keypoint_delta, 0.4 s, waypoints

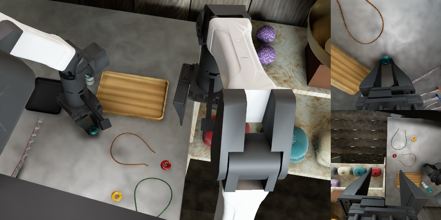R 120 728 428, 0 100 -7, -98 1 21, 75. L -134 945 534, 3 100 -6, -75 -1 -67, 27. Camera 983, 5 84 53, 100 -6 0

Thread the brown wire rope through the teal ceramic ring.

R485519511488500516518499483 L480474475517504567523488539
